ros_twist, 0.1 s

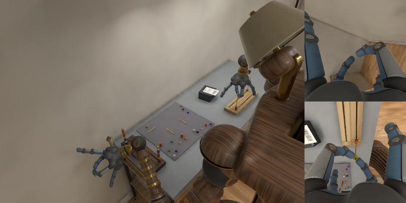R 421 -584 1021, 0 0 -100, -70 72 0, 12, tips 0 -16 162, 116 0 177, 0 16 161, -116 0 177. L 646 508 1066, 43 83 -36, 79 -54 -28, 12, tips 0 16 163, 144 0 159, 0 -16 163, -143 0 160. Base. Camera -98 653 2023, 60 -49 -63, -69 -72 -10

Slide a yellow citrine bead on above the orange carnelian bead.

right_twist: {linear: {x: 0.005, y: 0.006, z: -0.086}, angular: {x: 0.00, y: 0.00, z: 0.00}}
right_gripper: {position: 0.000}
right_thumb: {thumb_x: 0.000, thumb_y: 0.000, thumb_z: 0.000}
right_index: {index_x: 0.000, index_y: 0.000, index_z: 0.000}
right_middle: {middle_x: 0.000, middle_y: 0.000, middle_z: 0.000}
right_ring: {ring_x: 0.000, ring_y: 0.000, ring_z: 0.000}
left_twist: {linear: {x: 0.000, y: 0.000, z: 0.000}, angular: {x: 0.00, y: 0.00, z: 0.00}}
left_gripper: {position: 0.012}
left_thumb: {thumb_x: 0.000, thumb_y: 0.000, thumb_z: 0.000}
left_index: {index_x: 0.000, index_y: 0.000, index_z: 0.000}
left_middle: {middle_x: 0.000, middle_y: 0.000, middle_z: 0.000}
left_ring: {ring_x: 0.000, ring_y: 0.000, ring_z: 0.000}
cmd_vel: {linear: {x: 0.000, y: 0.000}, angular: {z: 0.00}}
